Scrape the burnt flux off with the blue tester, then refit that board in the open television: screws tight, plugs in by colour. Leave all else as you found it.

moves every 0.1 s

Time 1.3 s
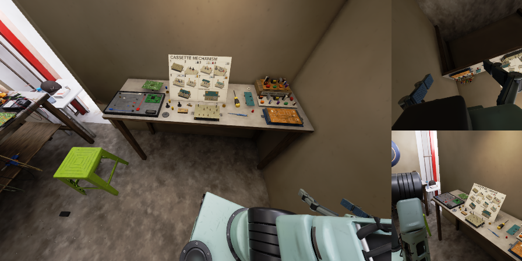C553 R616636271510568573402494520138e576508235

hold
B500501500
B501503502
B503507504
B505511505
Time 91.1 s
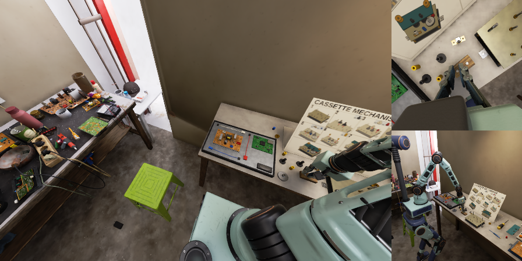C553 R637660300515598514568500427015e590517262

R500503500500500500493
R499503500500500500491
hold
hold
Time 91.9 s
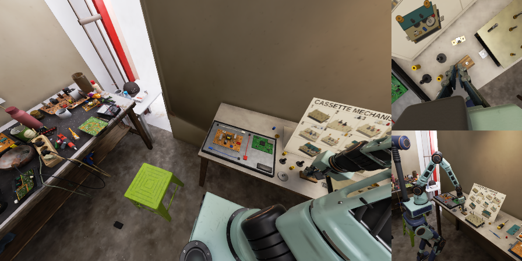C553 R637659300516598514568500427007e589517262

R501479500
R498473502e484488487
R488473508500497500500e480487489
R477477515500494500500e476488495
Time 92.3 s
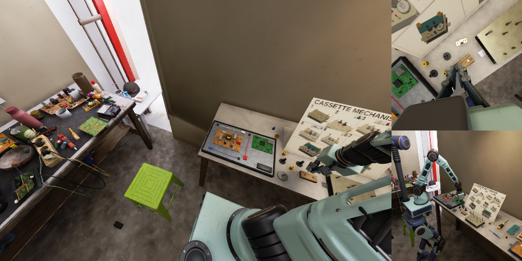C553 R633648302516598515570500429007e581512258

R466485523500491501500
R458492527500490501500
R456497528500490500500
R455497529500489500500
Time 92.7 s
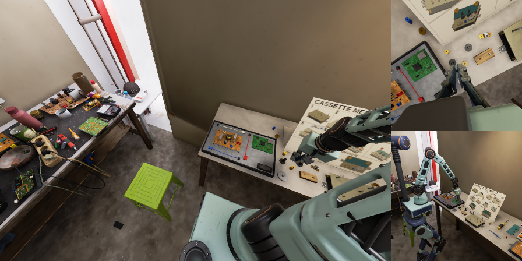C553 R616645314513598517580499440007e572508260

R456497529500489501500
R456497529500489501500
R455497529500489501500
R456497528500490501500
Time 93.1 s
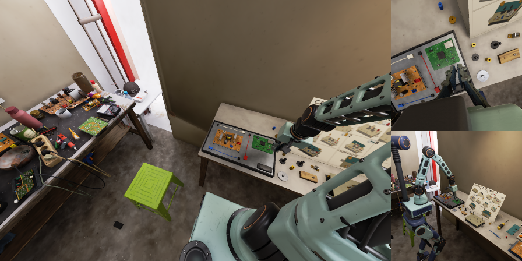C553 R596643326510598518589499454007e565507263

R456497529500490501500
R457497529501489500500
R456497529501489500500
R456497528500489501500
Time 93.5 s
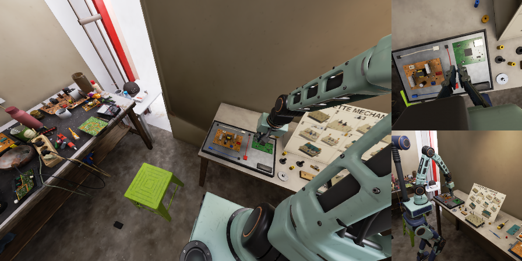C553 R577642339507598520595499469007e560507268

R456497528500489501500
R456497528500489501500
R455496528501490501500
R456497529501490500500
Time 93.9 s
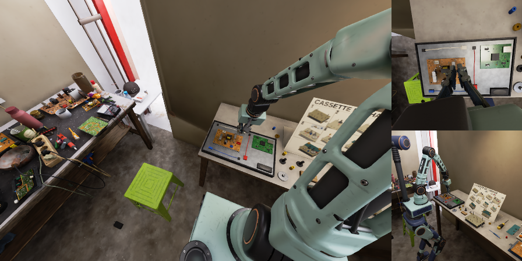C553 R558640351504598520599500484007e557509274

R456497528500489500500
R455497529500489501500e498509520
R458498528501490501500
R463501524501491501500
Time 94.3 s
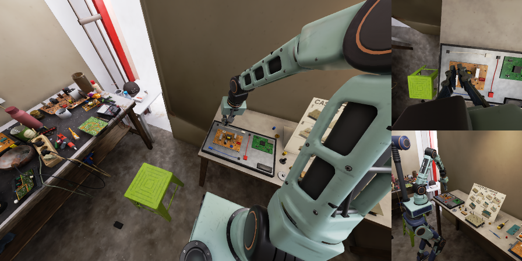C553 R542639362501598520600500498007e555513283

R474511516500494500500
R489518506500497500500
R498514501
hold
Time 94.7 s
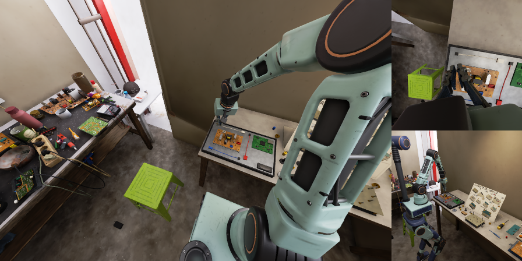C553 R535644366499598521600500504007e553516290

hold
hold
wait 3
R502510501
R504518501
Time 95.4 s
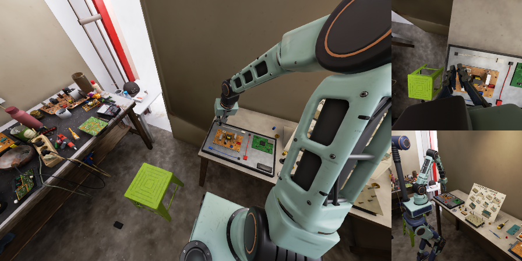C553 R535646366499598521600500504007e554517291

R503520501
R502515500
R501510500
R500508500
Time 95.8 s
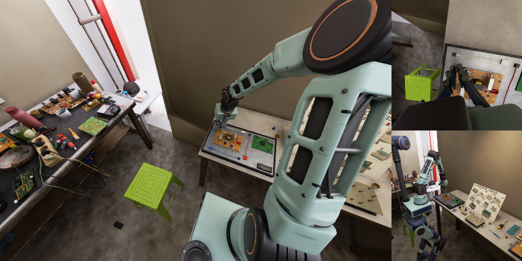C553 R536653366499598521600500504007e554520295

R500507500
R500505500
R500502501501500500500
R500501500
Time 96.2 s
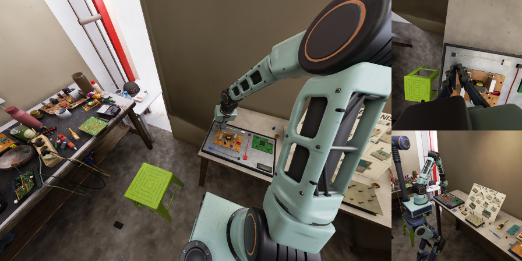C553 R536655366499598521600500504007e553521296

hold
hold
R500501500500500500510
R500501500500500500508
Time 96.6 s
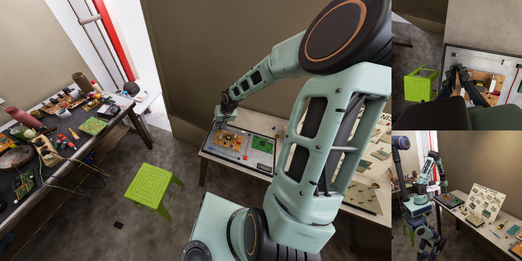C553 R536655366499598521600500504009e553520296

hold
hold
R500493500
R500481501
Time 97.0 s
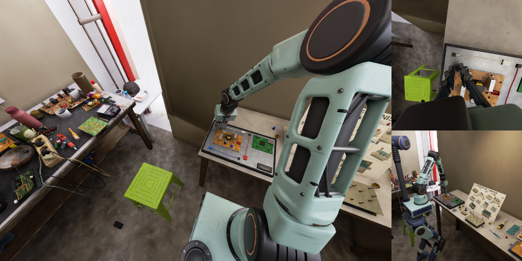C553 R536653366499598521600500504015e553520296

R504472498500501500500
R512470492500503500500
R523478484500505500500
R534490476500508500500
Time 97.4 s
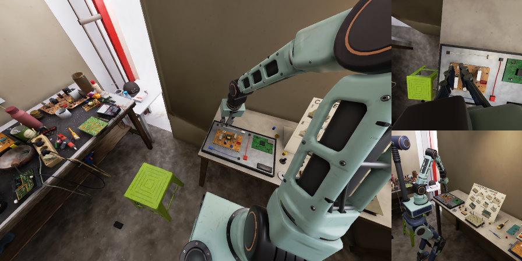C553 R543642362501598522600500498015e555514286

R542498471500509500500
R545500469499510500500
R544500469499510500500
R543501470500510500500
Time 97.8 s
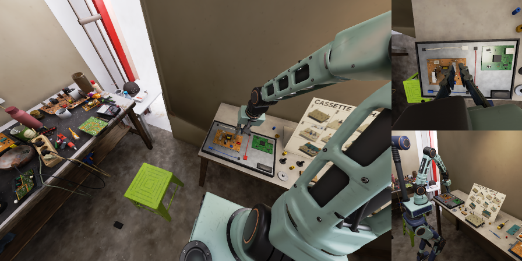C553 R562642348503598521599500483015e558509275

R544500470500510500500
R545500470499510500500
R545500470499511499500
R544500469499511499500
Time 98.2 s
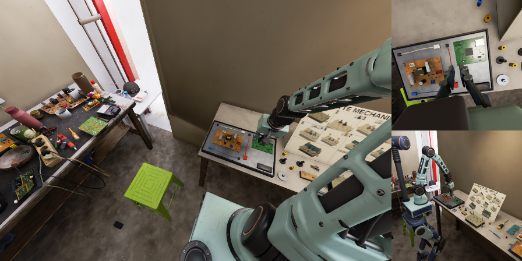C553 R579642337506598520595501470015e561507267

R543500469500510500500
R544500470500510500500
R544499470499510499503
R543500469499510499500
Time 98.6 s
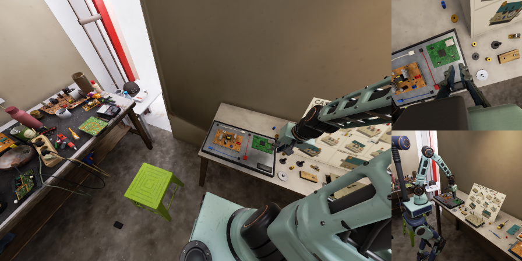C553 R600642322509598519589501454018e565506261

R544500469500510499500
R545500469500510500500e514502489
R544500470499510500500e516502490
R545500469499511499500
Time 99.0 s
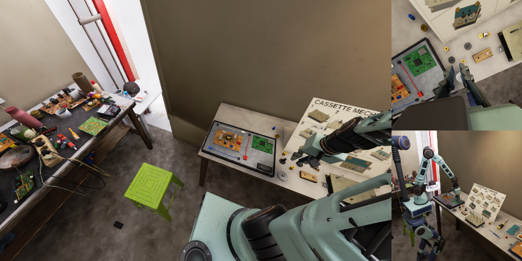C553 R620642308511598517581501441018e570507256

R543500470499510499500
R543499470500510499500
R542502473500510499500
R540507478500509500500
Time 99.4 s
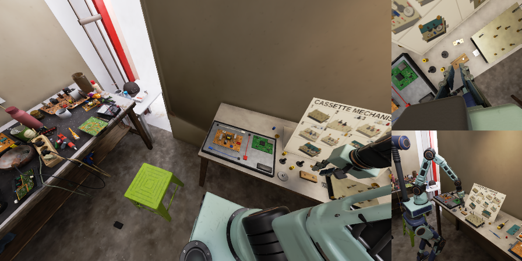C553 R638643296514598515571501430018e577509253

R531514489499506500500
R517519502
R506516509500501499500
R501508506
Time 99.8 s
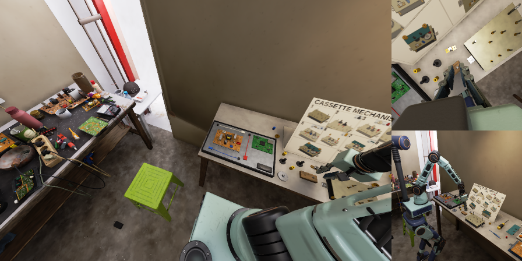C553 R645650297515598514568501427018e587514255

hold
hold
R500500500
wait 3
R499511501500500500497
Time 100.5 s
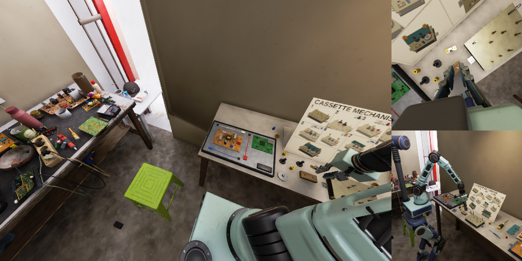C553 R645650297515598515568500427018e587514256

R499521501
R499523501
R499517501
R499513500
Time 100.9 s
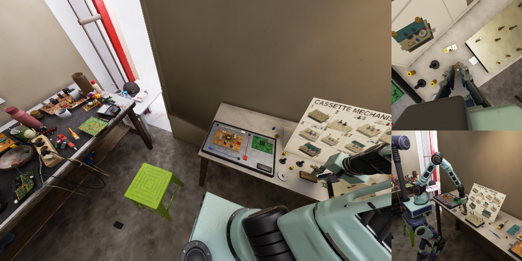C553 R645658297515598515568500427015e592518259

R500510500
hold
R500503500500500500492
R500503500500500500485
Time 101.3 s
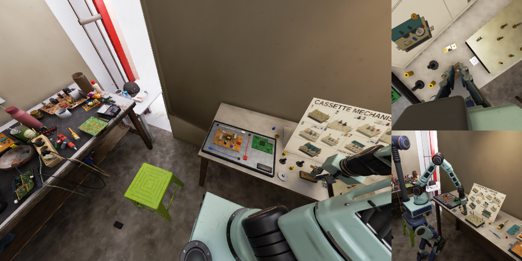C553 R645660297515598514568500427015e593519259

hold
hold
hold
hold
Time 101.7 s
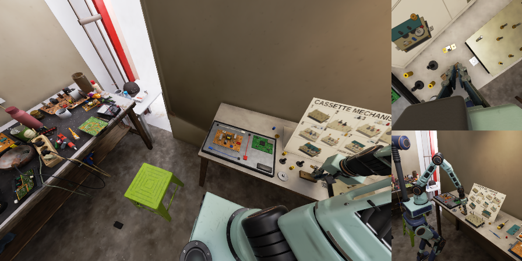C553 R645660297516598514568500427007e593519260

hold
hold
R500496500
R500490500
R501481500
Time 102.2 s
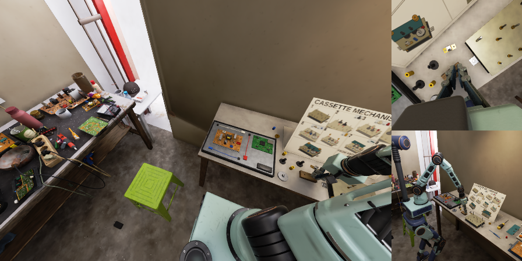C553 R645658297515598514568500427007e592518259

R500475500
R500468500
R500462500
R500457500
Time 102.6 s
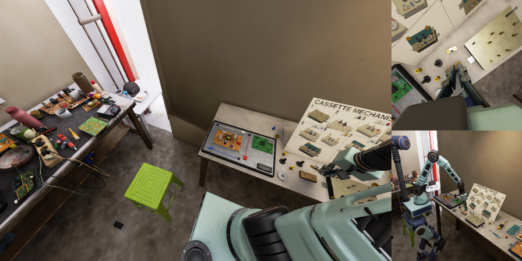C553 R645645297515598515568500427007e583512255

R500456500
R501463501
R501474501
R500487500
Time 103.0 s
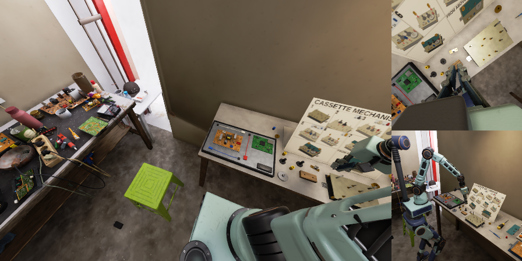C553 R645629297515598514568500427007e574508252

R500496500
hold
hold
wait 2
B500496500
